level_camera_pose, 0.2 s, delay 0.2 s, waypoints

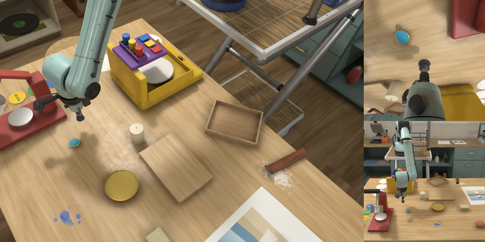R -278 746 555, 0 100 0, -63 0 78, 40. Camera 797, 4 80 60, 100 -5 0
R431686389500600500437500578040

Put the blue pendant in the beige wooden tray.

R430687387500600500437500578000
